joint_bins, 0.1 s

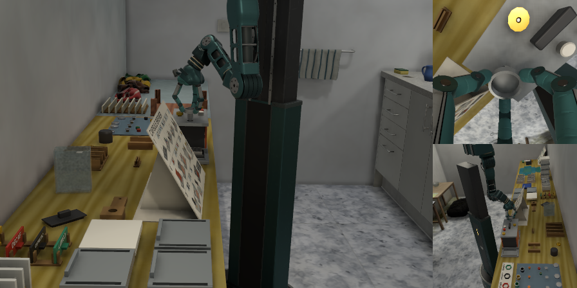R joints 109 -18 138 39 -103 121, 81 -207 207, 0 -2 -100, -81 58 -1, 42, tips 0 -29 152, 27 15 152, -25 14 152. Torso joints 836. Base. Camera 1470 1143 620, -72 -63 -27, -66 75 3

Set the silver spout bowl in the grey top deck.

128 127 127 128 130 126 47 128 128 128 127 128 128 128 129 128 128 128 128 128
